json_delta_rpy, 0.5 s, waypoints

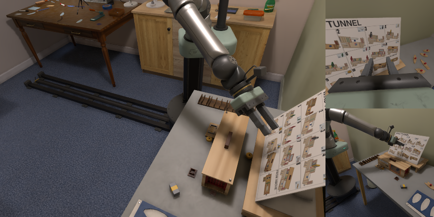R 817 126 199, 73 50 -47, 64 -74 21, 37. Base. Camera 1229 -146 671, -73 -6 -68, -2 100 -6

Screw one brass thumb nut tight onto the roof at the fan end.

{"arm": {"position": {"x": -49.7, "y": -40.6, "z": -45.5}, "rotation": {"roll": -7.1, "pitch": 25.0, "yaw": 1.8}}, "base": {"forward": -0.1, "left": -0.3, "turn_left": 0.0}}
